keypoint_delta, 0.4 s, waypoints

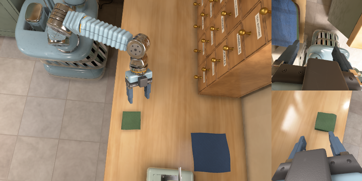R 67 794 206, 6 77 -63, -93 -19 -32, 66. L 39 777 971, 0 100 0, -8 0 -100, 94. Camera 870, 7 96 28, 100 -7 0

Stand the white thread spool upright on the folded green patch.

R464482632547500559571519509 L500500500500500500500500500
